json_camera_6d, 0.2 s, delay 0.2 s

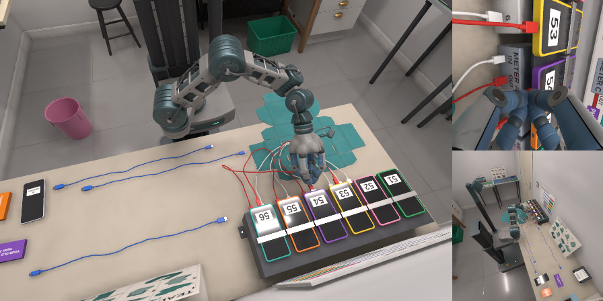R 280 95 802, 19 96 20, -54 27 -80, 0, tips 0 -9 158, 9 0 158, 0 9 158, -9 0 159. Base. Camera 1668, 2 -50 -86
{"arm": {"position": [0.280, 0.095, 0.802], "rotation": [0.821, -0.046, -0.569, -0.537, 0.273, -0.798], "gripper": 0.000, "thumb": [0.000, -0.009, 0.158], "index": [0.009, 0.000, 0.158], "middle": [0.000, 0.009, 0.158], "ring": [-0.009, 0.000, 0.159]}, "base": [0.000, 0.000, 0.000]}

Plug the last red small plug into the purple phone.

{"arm": {"position": [0.283, 0.102, 0.798], "rotation": [0.818, -0.053, -0.573, -0.542, 0.268, -0.797], "gripper": 0.000, "thumb": [0.000, 0.022, 0.135], "index": [-0.034, 0.000, 0.121], "middle": [0.000, -0.032, 0.122], "ring": [0.035, 0.000, 0.121]}, "base": [0.000, 0.000, 0.000]}
